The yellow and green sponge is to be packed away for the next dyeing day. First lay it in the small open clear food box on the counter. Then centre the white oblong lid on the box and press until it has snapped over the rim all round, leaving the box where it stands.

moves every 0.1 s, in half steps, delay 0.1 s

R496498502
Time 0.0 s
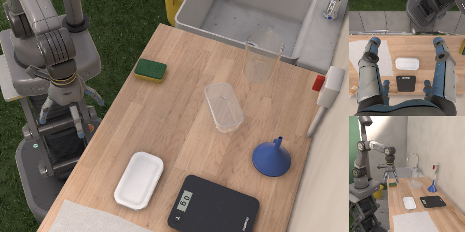C556 R448739412500600500592500539126t500427623i572500623m500572623r428500623e417680473

Ri502500499r498500499
Ri509500496r491500496
Ri512500494r488500494
Ri519500488r481500488
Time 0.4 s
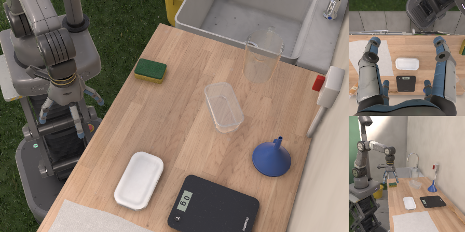C556 R448739412500600500592500539126t500427623i573500623m500572623r427500623e417680473

Ri515500490r485500490
Ri511500492r489500492
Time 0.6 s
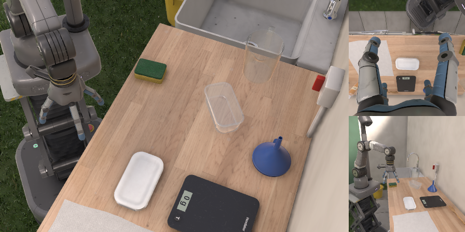C556 R448739412500600500592500539126t500427623i584500618m500572623r416500618e417680473

Ri506500495r494500495
hold
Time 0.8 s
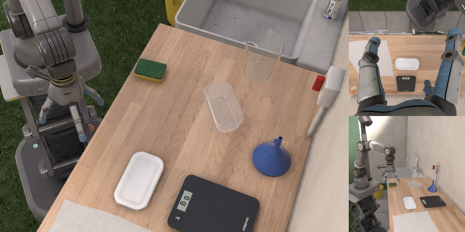C556 R448739412500600500592500539126t500427623i593500611m500572623r407500611e417680473

Rt500501500m500499500
R504502514500502500500t500503501m500495502
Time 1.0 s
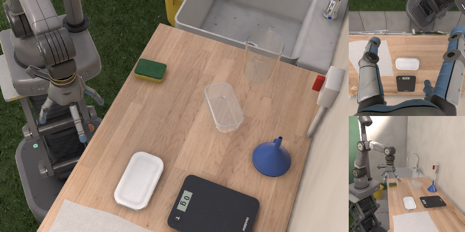C556 R448739412500600500592500539126t500427623i595500609m500572623r405500609e417680473

R514506531500506500500t500513504i497500502m500480505r503500502
R522512550500510500500t500504501i501500500m500494502r499500500
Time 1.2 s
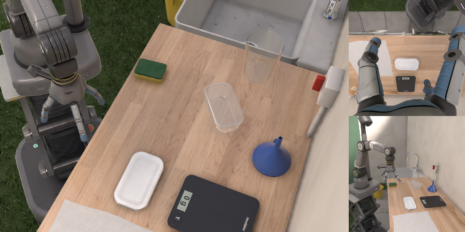C556 R449740413500600500593500538126t500429624i596500609m500570624r404500609e417680473

R531516565499512498500t500513502i497500502m500481503r503500502
R535520576500514500500t500497497i502500499m500507496r498500499
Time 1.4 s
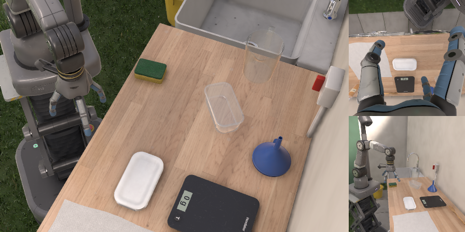C556 R451741417500600500594501535112t500436626i594500610m500561627r406500610e416679477

R538522584500516500500t500504500i499500501m500494500r501500501
R541524585502518499500t500495498i502500499m500510497r498500499
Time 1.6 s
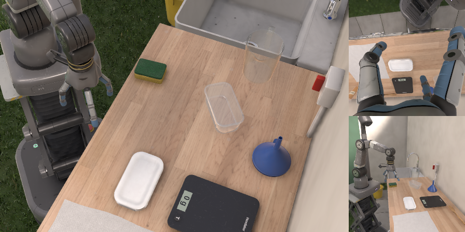C556 R456744428499600499596501529108t500438625i595500609m500559626r405500609e416677481

R542524586502520499500t500495498m500508497
R540522587502520499500i503500497r497500497
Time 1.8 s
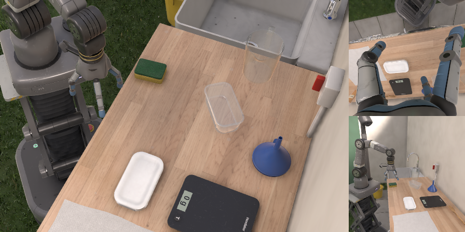C556 R461747437499600500598501522111t500437624i594500610m500561626r406500610e415676485

R539522585500520500500t500497499i502500498r498500498
R541524585500520500500i502500498r498500498
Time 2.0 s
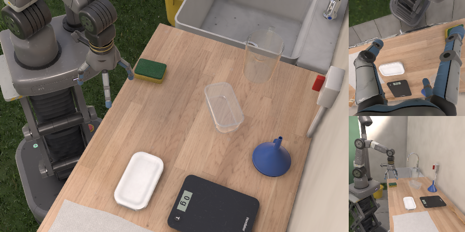C556 R466750447499600500599501514120t500433623i595500610m500566623r405500610e415676488

R541526585501520497500i503500498r497500498
R540528583501520497500
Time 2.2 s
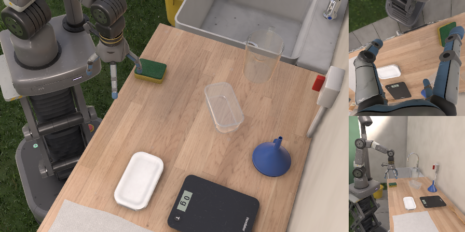C556 R471753456499600499600501507122t500432623i594500610m500567623r406500610e415676490

R540530583502520499500i502500498r498500498
R540532581502518499500
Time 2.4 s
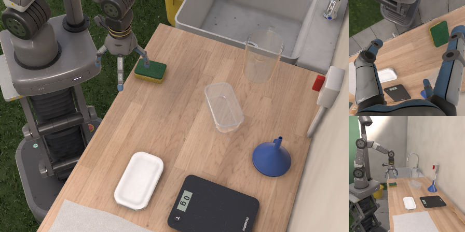C556 R476757465500600499600500499122t500432623i596500609m500567623r404500609e416676491

R537536580502518499500
R536544578502520499500
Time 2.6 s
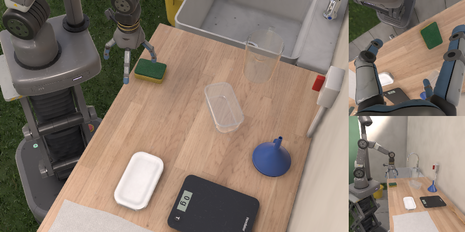C556 R481760474500600499600500492122t500432623i596500608m500567623r404500608e419676492

R536550574502520499500
R534558568501518497500
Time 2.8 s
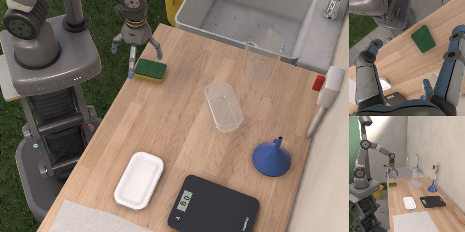C556 R485766483499600500599501484122t500432623i596500608m500567623r404500608e424677493

R529566562501514497500
R521568548502510499500
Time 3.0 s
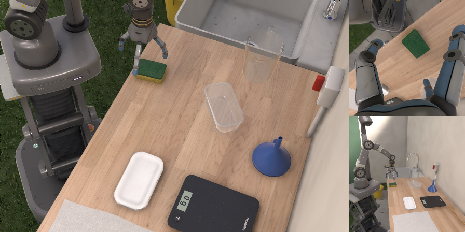C556 R489773490500600499598500478122t500432623i596500608m500567623r404500608e429679494

R513562529500508500500
R506550515
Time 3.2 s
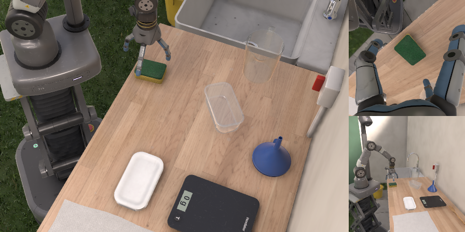C556 R491781495500600500597500475122t500432623i596500608m500567623r404500608e435682496

R501536506501502497500
R498520501
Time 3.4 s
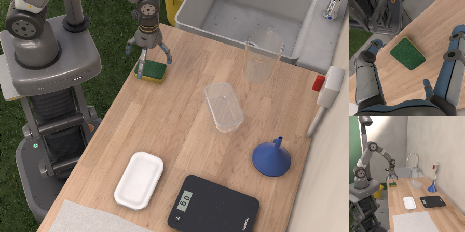C556 R492785496499600499596500474122t500432623i596500608m500567623r404500608e439684497

hold
hold
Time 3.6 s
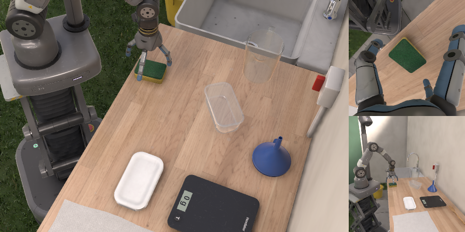C556 R492788496500600500596500473122t500432623i596500608m500567623r404500608e441685497

hold
R498498501
hold
R496496500
R496496500
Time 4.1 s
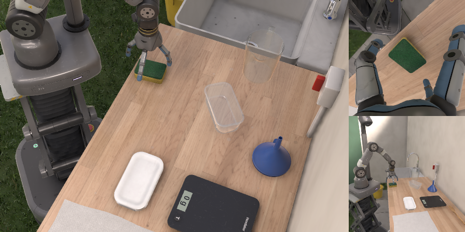C556 R492788497500600500596500473122t500432623i596500608m500567623r404500608e441685497

hold
hold
R504518498t500507500m500492500
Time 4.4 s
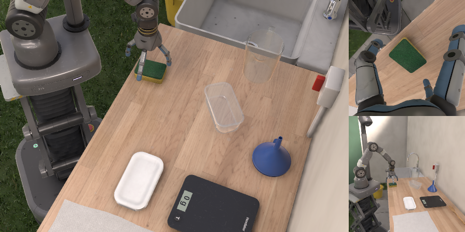C556 R492788496501600500596499473122t500432623i596500608m500567623r404500608e440685497

R507540497501500502500t500513500m500487500
R507550495m500488500
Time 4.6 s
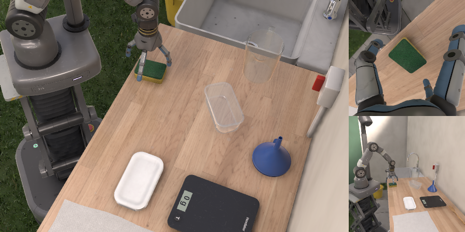C556 R492789496500600500596500473119t500434623i596500608m500566623r404500608e442686497

R503548497500502500500t500508500m500495500
R497536499t500504500m500495500
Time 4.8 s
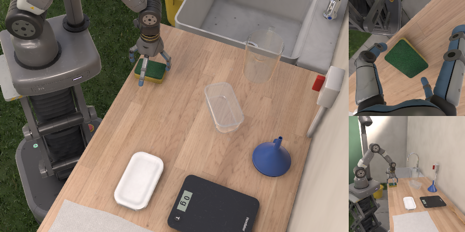C556 R493795496499600500596501473100t500443623i596500608m500557623r404500608e446689496

R496522502t500504500m500496500
R496508502t500496501i499500501m500493501r501500501
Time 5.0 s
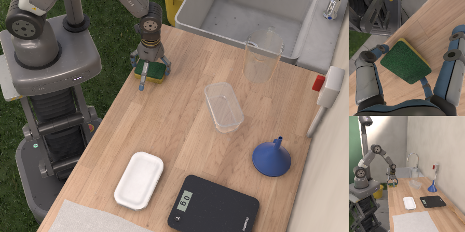C556 R494800496499600500596501472095t500446623i596500608m500555623r404500608e449691496

Rt500499500m500497500
Rt500501500m500499500
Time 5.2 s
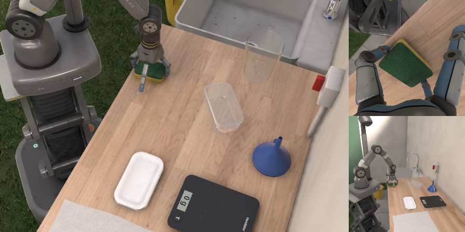C556 R494801496500600500596500472093t500447623i596500608m500552623r404500608e450691497

Rt500507500i499500501m500491500r501500501
Rt500513500i495500504m500481499r505500504
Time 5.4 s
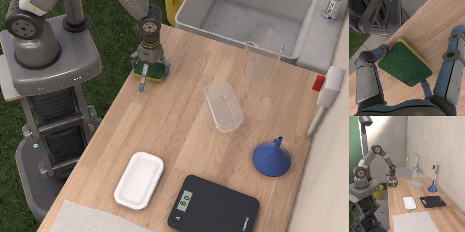C556 R493801496500600500596500472092t500446623i596500609m500551623r404500609e449691497

Rt500515499m500478498
Rt500511499i495500504m500484498r505500504
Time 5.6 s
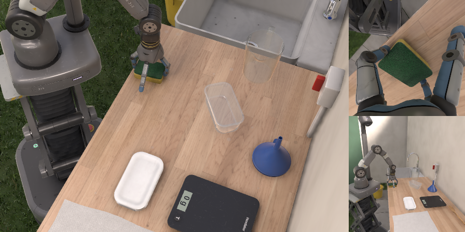C556 R493801496500600500596500472084t500450624i595500610m500547623r405500610e449691497

R498496501t500507499i495500504m500491499r505500504
R498478501t500507499i495500504m500492499r505500504
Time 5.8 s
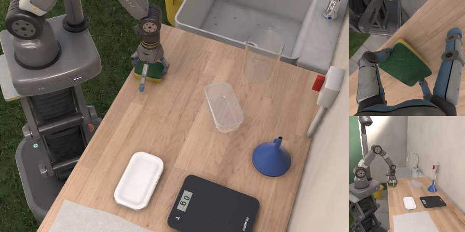C556 R493801496500600500596500472072t500455623i591500613m500540623r409500613e449691497

R499456498t500505500i494500504m500494500r506500504
R499434498501506497500t500504500i498500502m500495500r502500502
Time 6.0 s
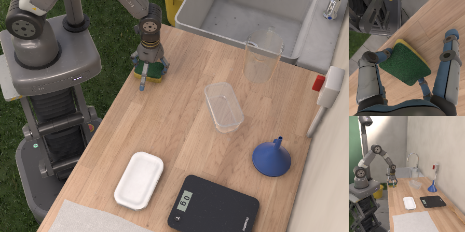C556 R494799496500600500596500472072t500455623i589500615m500540623r411500615e448690497

R505422496503514497500t500503500i500500499m500496500r500500499
R520418485503520497500t500503500i502500498m500496500r498500498
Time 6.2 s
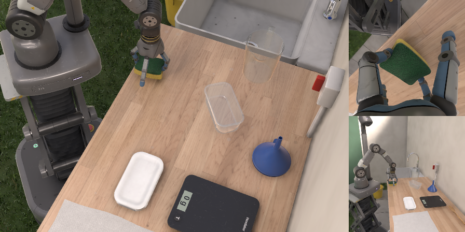C556 R494792496501600500596500471072t500455623i586500617m500541623r414500617e444687496

R538424472504526494500i503500497m500497500r497500497
R555444461504532489500t500502500i505500497m500497499r495500497
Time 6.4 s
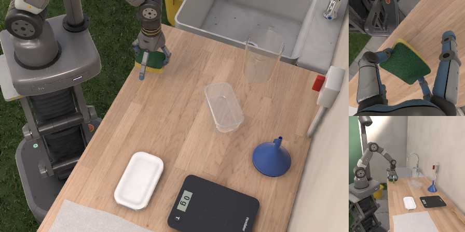C556 R496783494502600502593499464074t500455623i586500616m500542624r414500616e440685496

R568466451504536489500i505500497r495500497
R575484446502538490500
